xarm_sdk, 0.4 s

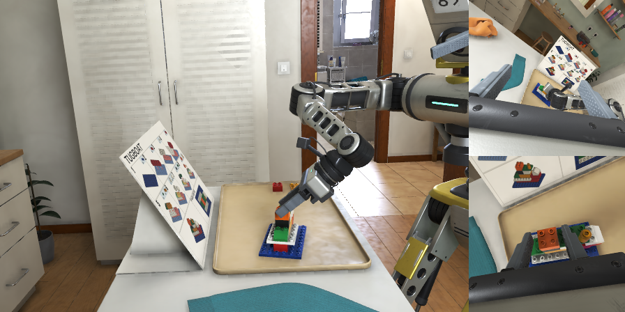R 522 -62 902, 61 -44 -66, -58 -82 0, 47. L 360 232 1216, 84 -41 -36, -25 -87 42, 110. Base. Camera 935 713 1263, -35 -90 -26, -93 37 -5
right.set_servo_cartesian([521.6, -61.8, 902.5, 179.6, -48.6, -35.1])
right.set_gripper_position(367)
left.set_servo_cartesian([360.3, 232.0, 1215.8, 130.1, -56.4, 28.7])
left.set_gripper_position(850)
base.move(0.0, 0.0, 0.0)

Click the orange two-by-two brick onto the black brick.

right.set_servo_cartesian([516.2, -61.7, 913.6, 179.6, -48.5, -35.1])
left.set_servo_cartesian([360.1, 232.2, 1215.7, 130.1, -56.4, 28.7])
